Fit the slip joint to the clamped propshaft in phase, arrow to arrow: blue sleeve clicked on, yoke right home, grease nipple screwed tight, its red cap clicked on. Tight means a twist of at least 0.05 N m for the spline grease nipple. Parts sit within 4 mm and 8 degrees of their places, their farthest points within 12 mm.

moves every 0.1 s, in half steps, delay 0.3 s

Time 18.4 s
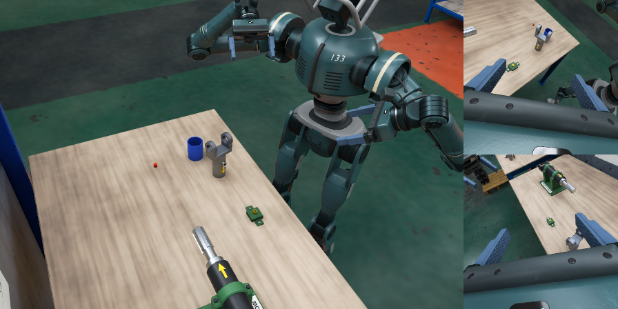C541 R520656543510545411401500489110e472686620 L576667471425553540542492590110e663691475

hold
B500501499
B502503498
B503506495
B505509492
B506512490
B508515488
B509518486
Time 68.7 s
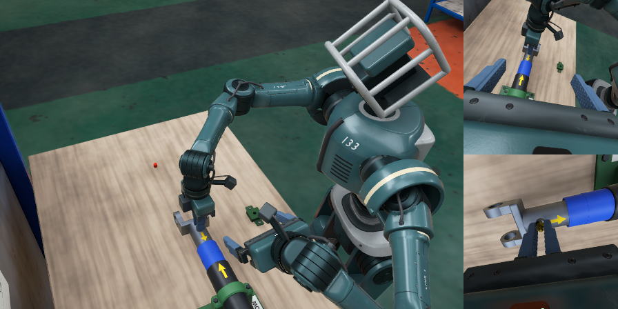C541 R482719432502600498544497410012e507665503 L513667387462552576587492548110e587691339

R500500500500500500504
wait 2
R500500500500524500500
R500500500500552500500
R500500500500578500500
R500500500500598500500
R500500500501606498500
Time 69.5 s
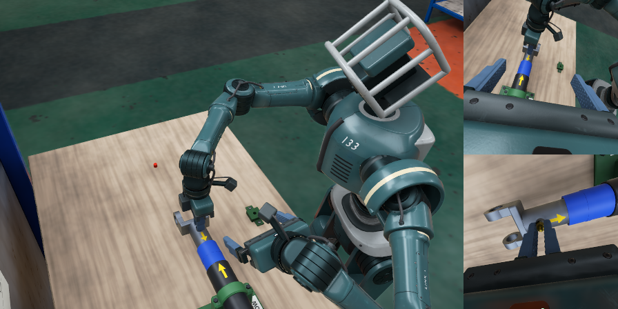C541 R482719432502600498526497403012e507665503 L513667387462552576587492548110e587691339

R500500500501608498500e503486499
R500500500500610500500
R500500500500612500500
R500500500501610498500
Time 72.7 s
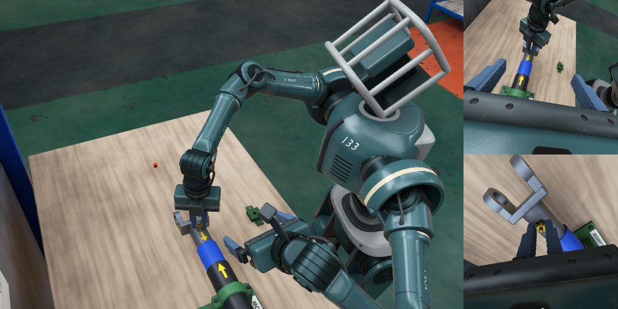C541 R482719432502600497600498500021e513649499 L513667387462552576587492548110e587691339

R500500500499394502500
R500500500499392502500
R500502500500392500500
R500500500498390499500
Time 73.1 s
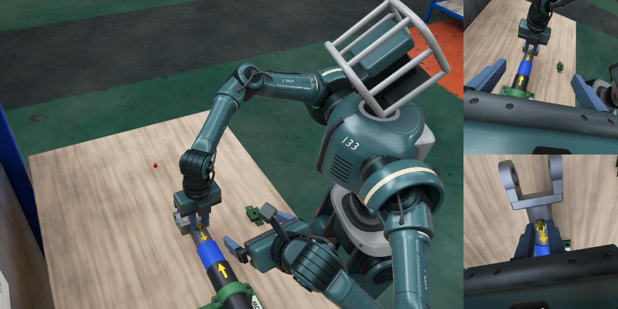C541 R482719432502600497577500564021e511652500 L513667387462552576587492548110e587691339

R500500500497390501500
R500500500499390502500
R500500500499390502500
R500500500499390502500
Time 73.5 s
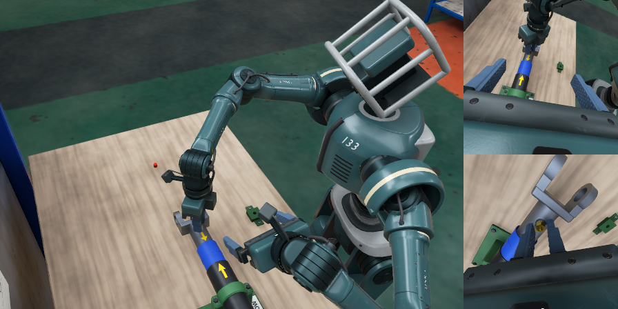C541 R482719432502600497504503600021e509655502 L513667387462552576587492548110e587691339

R500500500499392502500
R500500500500390500500
R500500500500390500500
R501500498499390502500
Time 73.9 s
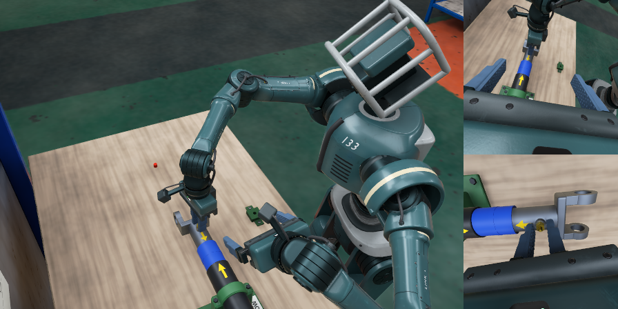C541 R482719432501600497429503570021e508658502 L513667387462552576587492549110e587691339

R500500500499390502500
R500500500500390500500
R500500500500390500500
R501500498498390499500
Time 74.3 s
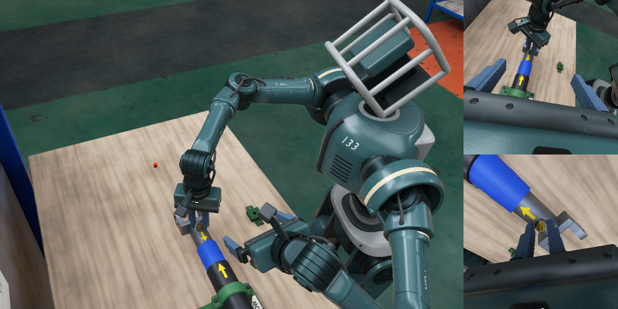C541 R482719432501600497400501494021e508661503 L513667387462552576587492549110e587691339

R500500500498390499500
R500500500499390502500
R500500500499390502500
R500500500499394502500
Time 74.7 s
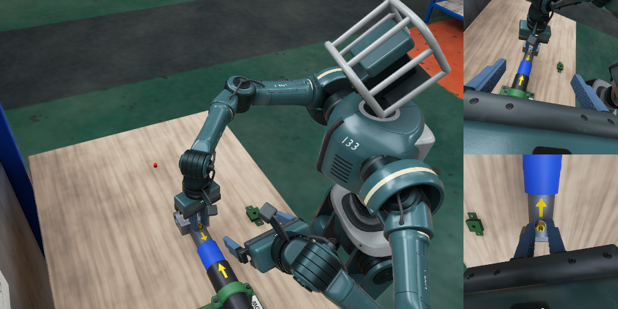C541 R482719432502600497438499422021e507663503 L513667387462552576587492549110e587691339

R500502500499406502500
R500500500500422500493
R500500500500440500500
R500500500500458500500
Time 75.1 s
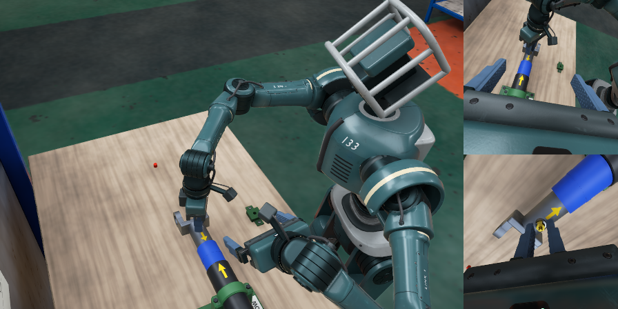C541 R482719432501600497511497401021e507665503 L513667387462552576587492548110e587691339

R500500500500478500495
hold
hold
R500500500500500500496
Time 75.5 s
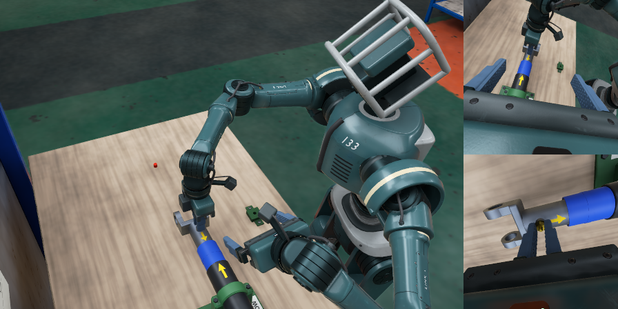C541 R482719432502600497543497410012e507666503 L513667387462552576587492548110e587691339

R500500500500500500496
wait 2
R500500500500524500500
R500500500500552500500
R500500500500578500500e502486501
R500500500501598498500
R500500500501608498504
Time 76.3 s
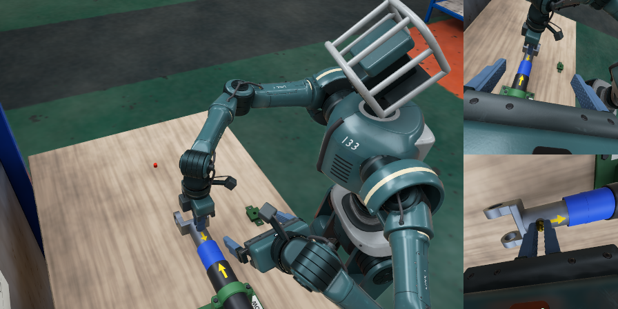C541 R482719432502600497532497405012e507665503 L513667387462552576587492548110e587691339

R500500500501612498500
R500500500500610500504
R500500500502610501500
R500500500501610498504
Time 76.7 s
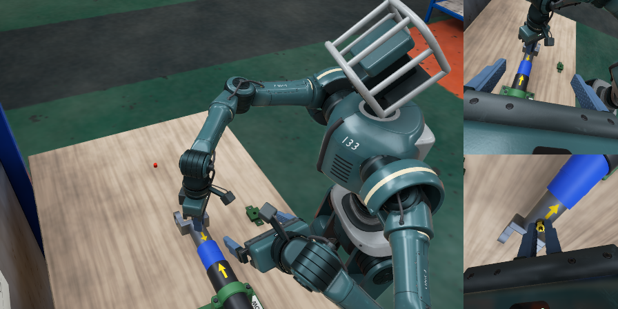C541 R482719432502600497459498409014e507663503 L513667387462552576587492548110e587691339

R500500500501612498500
R499500502501612498504
R500500500500612500500e503482497
R500500500500610500500
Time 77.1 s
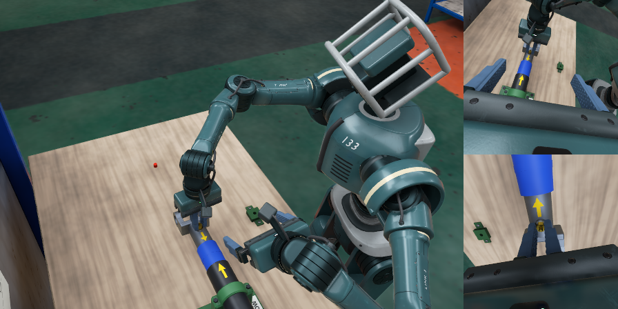C541 R482719432502600497405501468014e508661503 L513667387462552576587492548110e587691339

R500500500501608498504
R500500500501610498504
R498500499503612499500
R498500499503610499500
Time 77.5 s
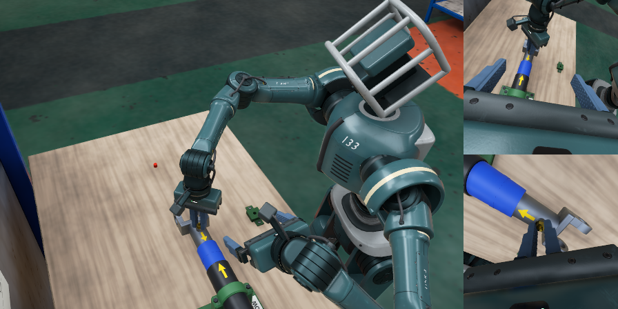C541 R482719432502600497413503549014e508658502 L513667387462552576587492548110e587691339

R500500500500610500500
R499500502500610500504
R500500500501610498504
R499500502503610499500e509480490
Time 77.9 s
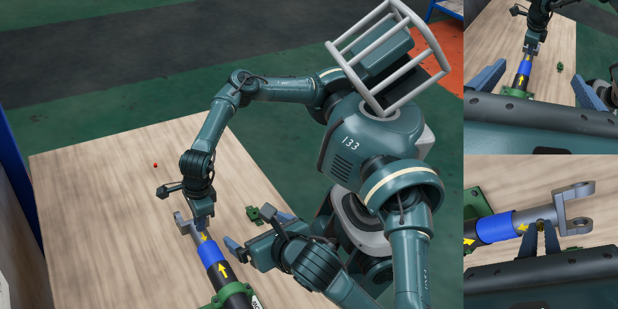C541 R482719431502600497479503598013e509656502 L513667387462552576587492549110e587691339

R500500500503610499500
R500500500501610498500
R500500500500610500504
R500500500501612498504
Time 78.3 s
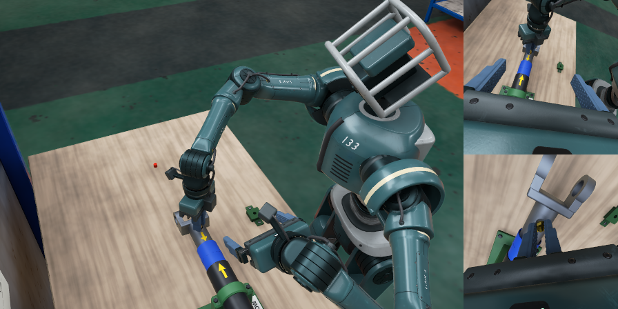C541 R482719432502600497558501581013e511653500 L513667387462552576587492549110e587691339

R500498500501604498500
R500498500500564500500
R500500500500522500500
hold
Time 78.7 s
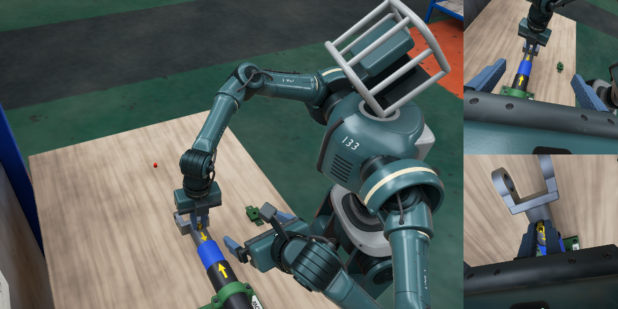C541 R482719432502600497599498511014e512650499 L513667387462552576587492548110e587691339

hold
R500500500500498500504
hold
hold
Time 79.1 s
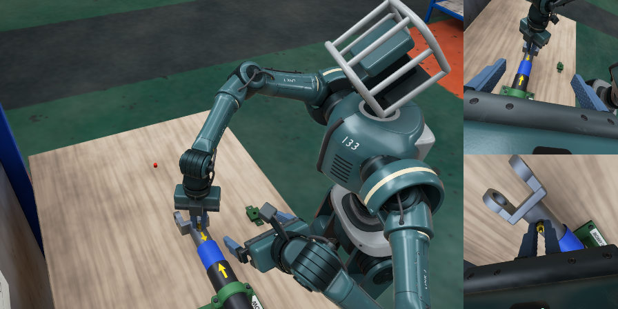C541 R482719432502600497600498492012e512649499 L513667387462552576587492548110e587691339

R500500500500480500510
R500500500499454502508
R500500500499430502500
R500500500500410500500
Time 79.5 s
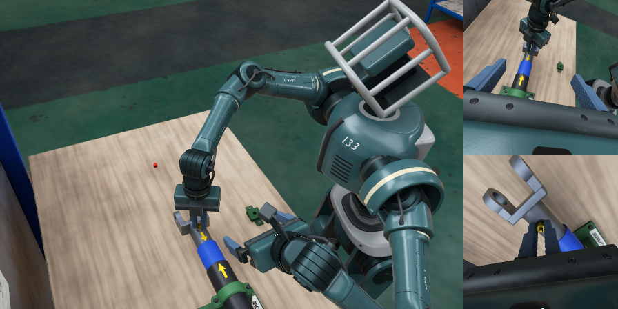C541 R482719432502600497600498499013e512650499 L513667387462552576587492548110e587691339

R498500499500402500500
R500500500499400502500
R500500500499400502500
R500500500499402502500
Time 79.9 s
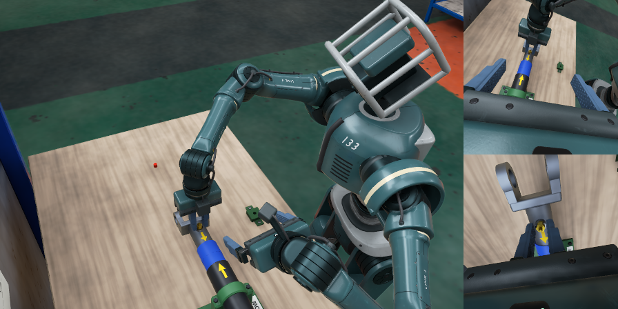C541 R482719432502600497581500558020e511652500 L513667387462552576587492548110e587691339

R500500500499400502500
R500500500500402500500
R500500500500414500500
R500500500500430500493
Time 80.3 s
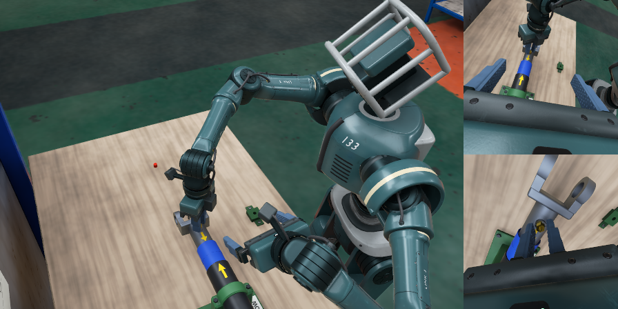C541 R482719432501600497519502598020e509655501 L513667387462552576587492549110e587691339

R501500498500448500500
R500500500499464502493
R500500500498480499500
R500500500500494500495
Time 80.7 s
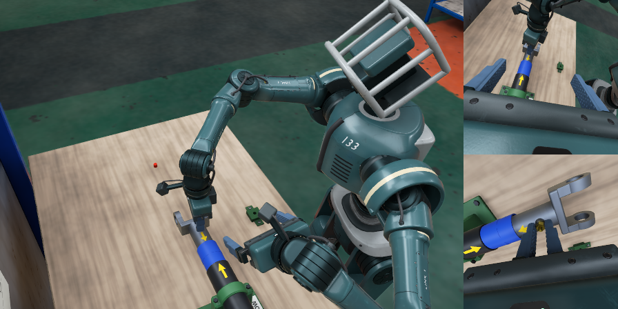C541 R482719432502600498465503594013e509657501 L513667387462552576587492549110e587691339

R500500500500500500500
R500500500500500500504
hold
R500500500500502500500
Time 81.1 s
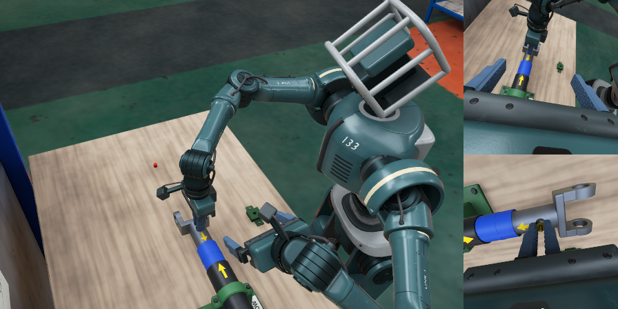C541 R482719432502600497457503590012e509658502 L513667387462552576587492548110e587691339

R500500500500516500500
R500500500500532500500
R500500500500548500500
R500500500500558500500
R500500500500540500500
